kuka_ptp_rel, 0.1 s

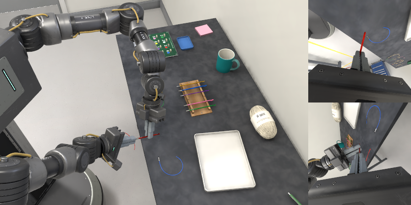R joints 103 -4 -134 102 3 -27 -162, 513 164 152, 35 74 -57, -10 -58 -81, 2. L joints 79 51 -88 101 -57 5 32, 544 238 104, 14 -49 -86, 93 -22 28, 3. Torso joints 798. Camera 857 -299 1081, -29 55 -78, 90 44 -3

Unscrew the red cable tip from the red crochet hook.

R: GRIP(0.1)
L: GRIP(0.2)
